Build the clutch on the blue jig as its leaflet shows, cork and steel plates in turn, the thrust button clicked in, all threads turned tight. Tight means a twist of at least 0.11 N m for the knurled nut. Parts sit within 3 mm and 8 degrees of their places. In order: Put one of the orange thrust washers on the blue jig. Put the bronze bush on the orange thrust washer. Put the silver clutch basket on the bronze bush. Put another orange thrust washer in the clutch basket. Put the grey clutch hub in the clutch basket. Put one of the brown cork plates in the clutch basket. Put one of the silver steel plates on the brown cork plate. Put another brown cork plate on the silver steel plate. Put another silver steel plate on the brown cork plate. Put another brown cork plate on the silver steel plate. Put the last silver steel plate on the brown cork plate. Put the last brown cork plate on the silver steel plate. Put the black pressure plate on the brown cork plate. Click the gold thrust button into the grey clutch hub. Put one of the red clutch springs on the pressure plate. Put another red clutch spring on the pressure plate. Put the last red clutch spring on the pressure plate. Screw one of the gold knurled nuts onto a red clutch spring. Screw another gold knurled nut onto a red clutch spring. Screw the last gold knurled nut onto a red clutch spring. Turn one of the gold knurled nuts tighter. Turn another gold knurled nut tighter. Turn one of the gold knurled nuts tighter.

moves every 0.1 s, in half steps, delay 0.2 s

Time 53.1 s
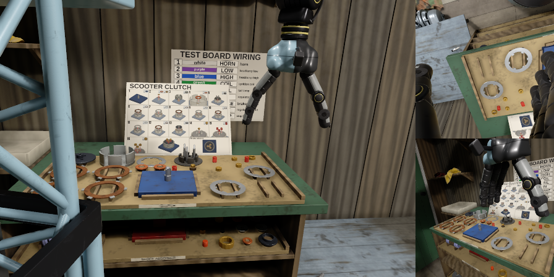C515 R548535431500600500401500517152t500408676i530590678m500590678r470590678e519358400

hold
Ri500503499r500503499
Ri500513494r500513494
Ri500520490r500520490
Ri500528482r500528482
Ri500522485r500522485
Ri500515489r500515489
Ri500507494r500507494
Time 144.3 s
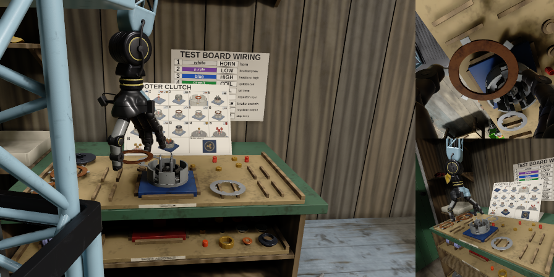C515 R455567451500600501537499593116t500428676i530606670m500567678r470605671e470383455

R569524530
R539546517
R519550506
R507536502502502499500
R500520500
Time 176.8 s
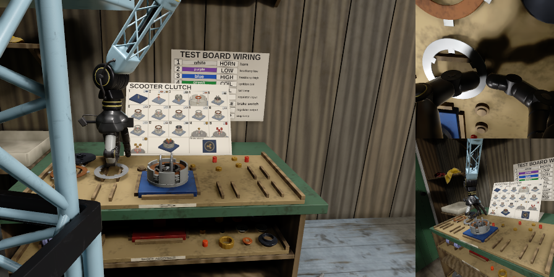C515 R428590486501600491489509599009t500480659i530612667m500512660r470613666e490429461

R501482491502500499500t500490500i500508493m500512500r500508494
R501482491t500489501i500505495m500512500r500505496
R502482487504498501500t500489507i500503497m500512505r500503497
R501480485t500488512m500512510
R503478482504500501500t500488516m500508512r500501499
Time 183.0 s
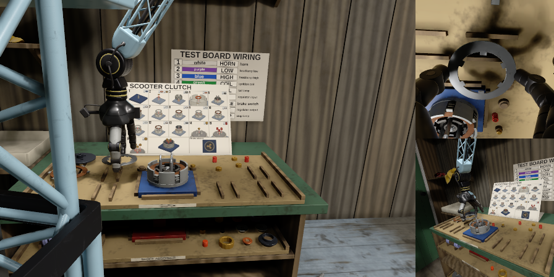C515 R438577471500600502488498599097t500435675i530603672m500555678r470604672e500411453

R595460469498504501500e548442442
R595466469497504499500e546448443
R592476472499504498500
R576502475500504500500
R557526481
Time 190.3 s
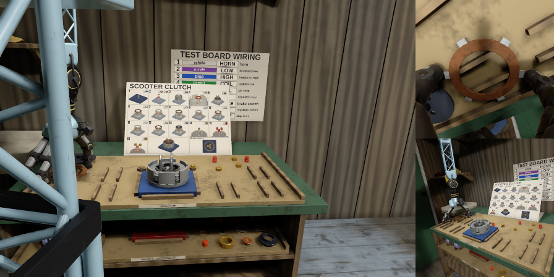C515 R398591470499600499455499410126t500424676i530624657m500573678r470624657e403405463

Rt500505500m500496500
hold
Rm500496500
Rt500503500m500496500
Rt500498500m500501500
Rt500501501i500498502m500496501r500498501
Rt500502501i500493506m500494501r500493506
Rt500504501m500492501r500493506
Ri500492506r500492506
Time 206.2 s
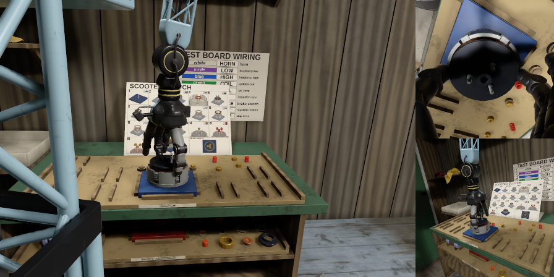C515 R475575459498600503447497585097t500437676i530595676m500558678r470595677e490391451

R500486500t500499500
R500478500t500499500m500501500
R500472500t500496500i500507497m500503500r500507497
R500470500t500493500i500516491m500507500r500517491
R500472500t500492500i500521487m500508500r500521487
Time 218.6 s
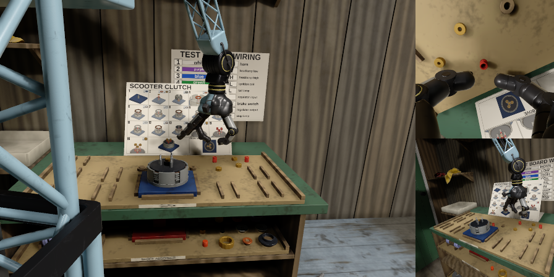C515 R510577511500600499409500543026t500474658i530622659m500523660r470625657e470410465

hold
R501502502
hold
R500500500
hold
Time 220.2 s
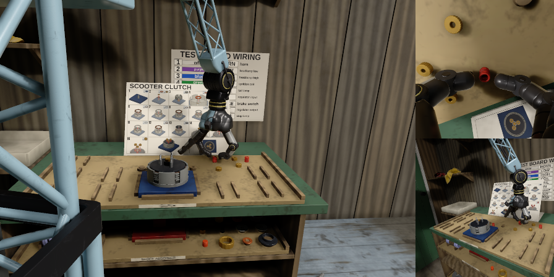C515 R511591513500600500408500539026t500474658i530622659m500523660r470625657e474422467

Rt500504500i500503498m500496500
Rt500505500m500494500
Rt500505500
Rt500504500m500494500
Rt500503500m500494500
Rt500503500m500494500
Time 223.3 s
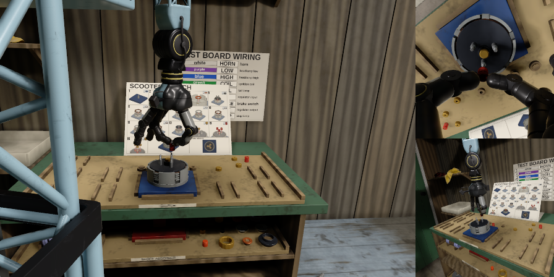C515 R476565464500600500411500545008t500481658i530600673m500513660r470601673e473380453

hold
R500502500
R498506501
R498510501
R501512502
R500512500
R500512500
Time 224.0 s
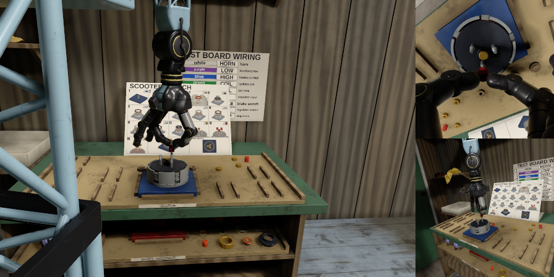C515 R476566464499600500411500545008t500481658i530600673m500513660r470601673e473381453

R500510500
R500510500
R499512498
R499512498
R500512500
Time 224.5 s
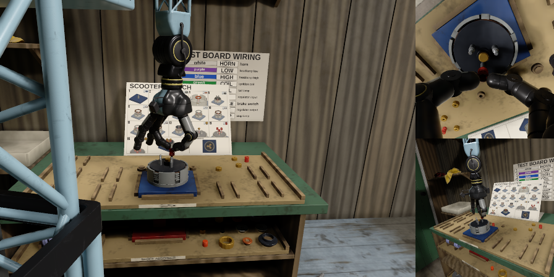C515 R476569464500600500411500545008t500481658i530600673m500513660r470601673e474384454

R500510500
R500512500
R500512500
R500512500
R500510500
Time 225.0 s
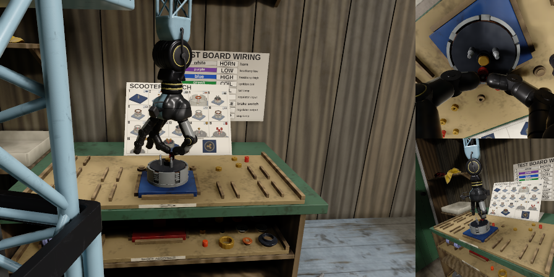C515 R476572464499600500411500545008t500481658i530600673m500513660r470601673e475387455

R500506500
R500504500
hold
R500500500
hold
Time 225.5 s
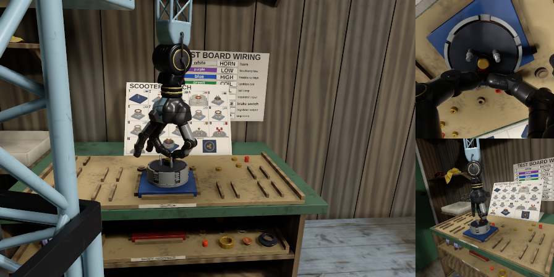C515 R476574464500600500411500545008t500481658i530600673m500513660r470601673e476389456

Rt500502499m500497498
R500498500t500499500m500499500
Rm500501500
R500496500
R503490501t500498500i500503498m500503500r500503498
R509482508t500495500i500512493m500507500r500513492
R523478518t500492500i500515491m500510500r500516490
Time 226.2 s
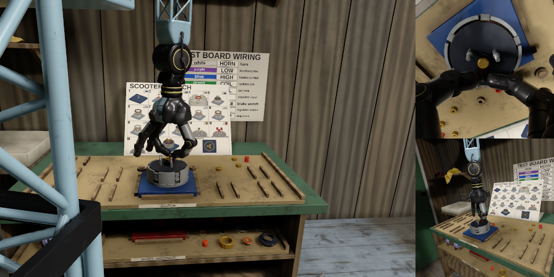C515 R476574464499600500411500545010t500480658i530600673m500513660r470601673e476389456

R540482533t500494500i500514491r500517488
R557492546500498500500t500498500i500511492r500512491
R570502559i500509493r500508493e494514508
R578506565500498500500i500507495r500505496e496522512
R579508569500498500500i500505496e502530514
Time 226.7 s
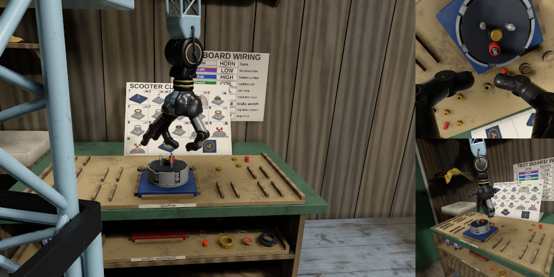C515 R486570472499600500410499545026t500474658i530618662m500523660r470621660e476386455

R583508567
R582510566499498498500
R583510567501498497500
R579510569502498499500
R583508567502498499500
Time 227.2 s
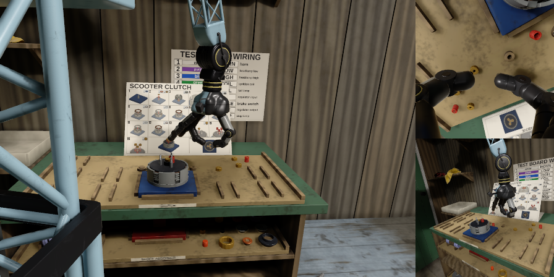C515 R507572489499600499410500543026t500474658i530624657m500523660r470625657e477394458

R583508568
R581510566501496497500e520554508
R578510565e522562510
R572512560502498499500e523560505
R563512551
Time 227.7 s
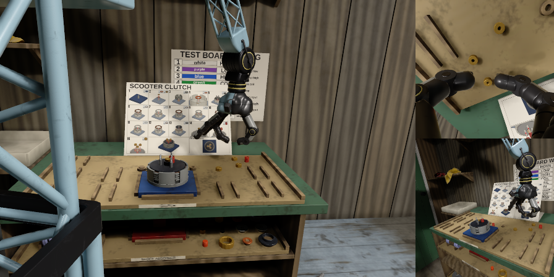C515 R528575506500600499409500541026t500474658i530624657m500523660r470625657e483407460

R546516538
R529516524
R515514514
R508508506
R503502503502498499500
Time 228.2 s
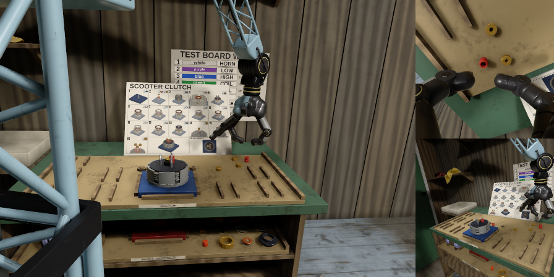C515 R540578516500600500408500540026t500474658i530624657m500523660r470625657e488421461

hold
hold
hold
R498516501
R498532501
R497546499
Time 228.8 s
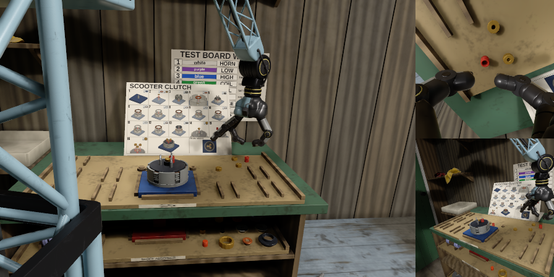C515 R541579516500600500408500539026t500474658i530624657m500523660r470625657e489422461

R498548501499500498500
R498542501
R497532499
R500516500
hold
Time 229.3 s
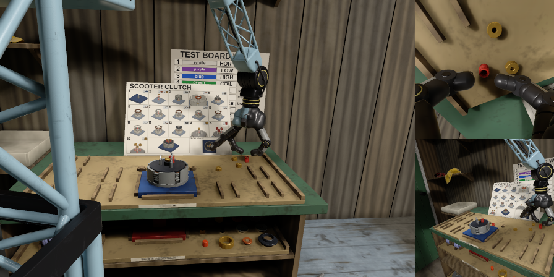C515 R540589516500600500408501539026t500474658i530624657m500523660r470625657e489431462

hold
R500500500
Rt500502500m500498500
Rt500505500m500494500
hold
Rt500504500m500494500
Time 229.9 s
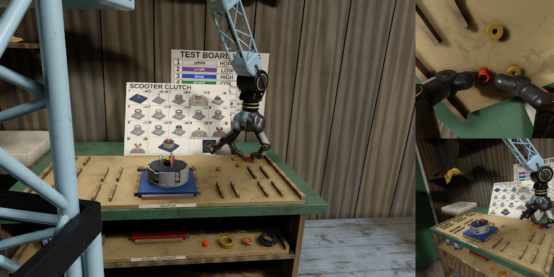C515 R540592516501600500408501540025t500474658i530624657m500523660r470625657e490433462

Rt500503500m500494500
Rt500503500m500494500
Rt500504500m500494500
Rt500501500m500499500
Rt500501499i500499501m500497498r500499501
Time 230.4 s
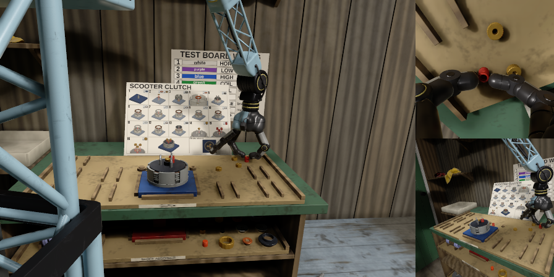C515 R540592516501600500408501540011t500480658i530624657m500515661r470625657e490433462

Rt500502498i500494505m500495496r500495505
R500498500i500493506r500493506
R500486500t500503499i500492506m500494498r500492507
R499470498t500503498i500492506r500492506
R494450496i500492506m500495498r500492506
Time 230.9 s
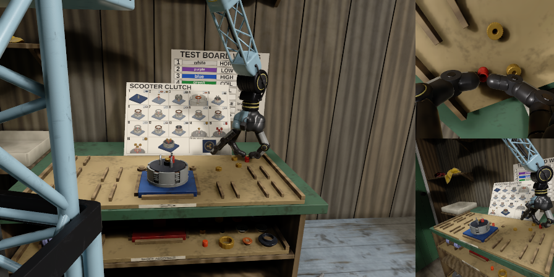C515 R540591516501600500408501540009t500481658i530619661m500513660r470620662e490433462

R485436486500498500500i500492505e485430499
R467430469500488500500i500492505r500494504e482410495
R450434449498476501500i500492505e482400489
R436448433498470501500i500493504e486400482
R427464425498468501500i500494503r500497502e487414481
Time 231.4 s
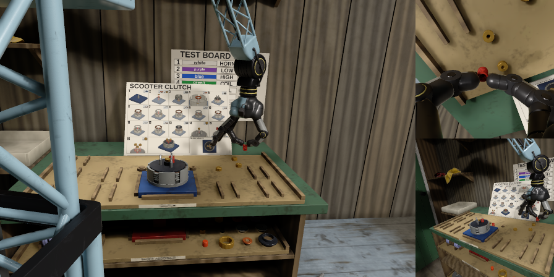C515 R536577512501600501406501534009t500481658i530607670m500512660r470609669e487418461

R421476421498468501500e491424480
R421480421499468503500e491432480
R421482421499468503500e493440479
R421482419498466501500
R421480421498466501500
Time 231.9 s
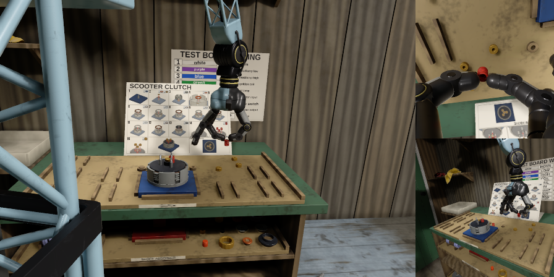C515 R517569493501600501400500507009t500481658i530600673m500512660r470606671e484396456

R419480421498468501500
R421482421498468501500
R421484421498468501500
R422484422499468503500
R425486424499468503500
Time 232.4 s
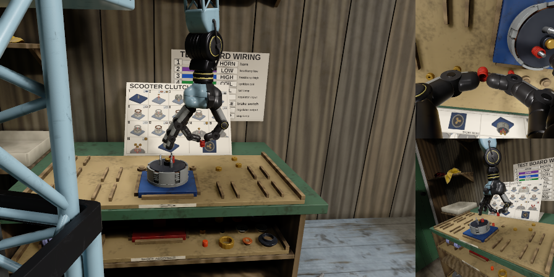C515 R496564473501600501403501477009t500480658i530600673m500512660r470606671e482383451

R431492432498472501500
R442500443498476501500
R460510462500486500500
R480516479500494500500
R493514492498498501500
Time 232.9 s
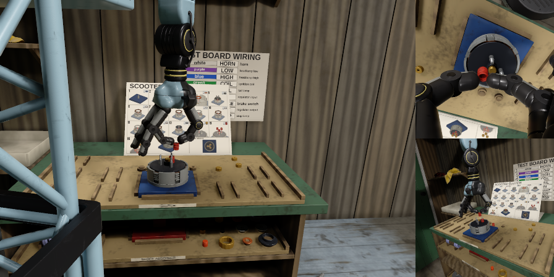C515 R479562457500600500411500454009t500480658i530600673m500512660r470606671e477377449

R497508497
hold
hold
hold
hold
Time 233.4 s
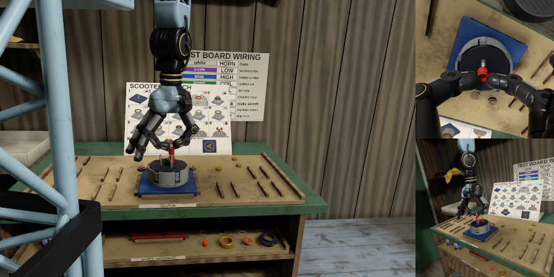C515 R477565455500600500412500453009t500480658i530600673m500512660r470606671e476379451

R500502500
R498504501
R498508501
R498510501
R500512500
R500512500
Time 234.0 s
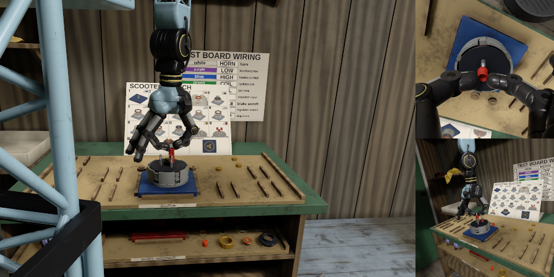C515 R477566455500600500412500453009t500480658i530600673m500512660r470606671e476380452

R500512500
R500512500
R500512500
R500512500
R500512500
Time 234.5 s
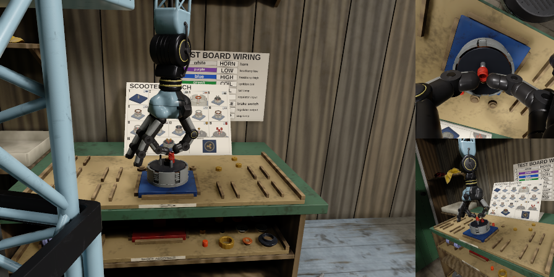C515 R477569455500600500412500453009t500480658i530600673m500512660r470606671e477383453

R500512500
R500512500
R500512500
R500512500
R500510500
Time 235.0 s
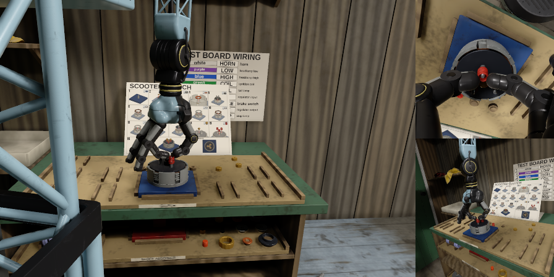C515 R477572455500600500412500453009t500480658i530600673m500512660r470606671e478387454

R500510500
hold
hold
hold
Rt500503499m500496498
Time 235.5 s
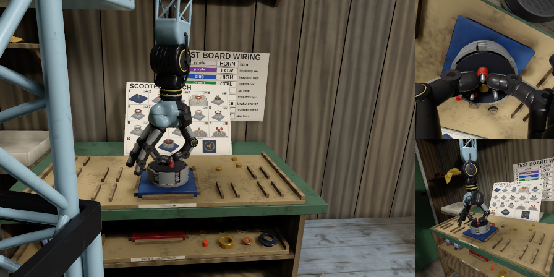C515 R477574455500600500412500453009t500480658i530600673m500512660r470606671e478389455

R500498500t500501500m500499500
Rt500499500m500501500
R500494500
R499482503t500498500m500502500
R499472509500504500500t500496500i500510494m500506500r500508495
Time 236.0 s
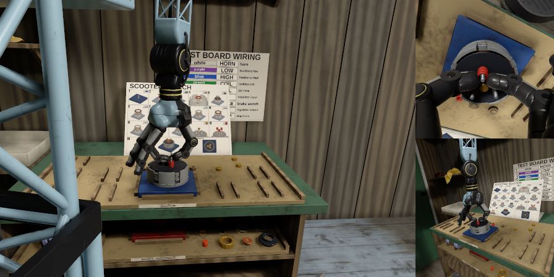C515 R477574455500600500412500453009t500480658i530600673m500513660r470606671e478389455

R499470530500524500500t500494500i500514491m500509500r500512491
R500478552500548500500t500494500i500515491m500509500r500514489
R499492574500570500500t500497500i500511493r500509492
R498506583500584500500i500508494r500510492
R496518585500590500500i500508494r500508493e448528528
